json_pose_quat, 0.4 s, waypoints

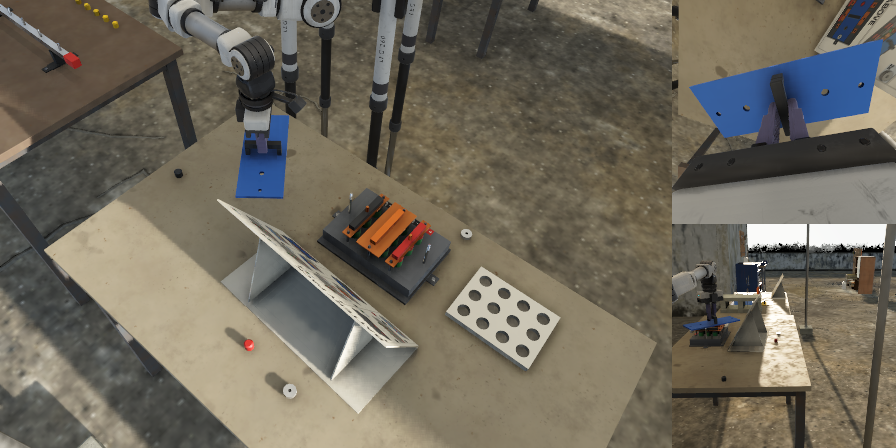R 667 78 1014, 0 0 -100, 90 43 0, 13. Base. Camera 1342 541 1839, -54 -22 -81, -42 91 3
{"arm": {"position": [0.667, 0.078, 1.014], "rotation": [0.002, -0.535, -0.845, 0.001], "gripper": 0.013}, "base": [0.000, 0.000, 0.000]}

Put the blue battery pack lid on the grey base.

{"arm": {"position": [0.649, 0.235, 1.034], "rotation": [0.004, -0.307, -0.952, 0.000], "gripper": 0.000}}
